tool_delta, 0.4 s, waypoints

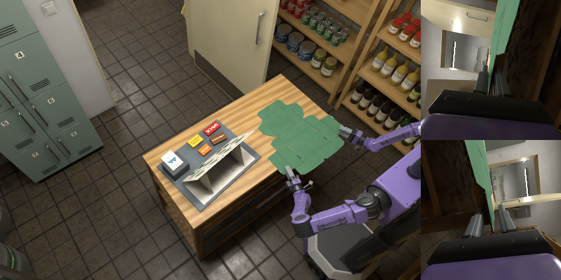R 794 1720 1144, -84 0 55, 0 -100 0, 34. L 422 1720 872, -30 0 96, 0 100 0, 16. Base. Camera 2583, -2 85 53, 100 2 0

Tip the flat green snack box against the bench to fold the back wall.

R500500500500501500466 L500500500500500500484 B500500500
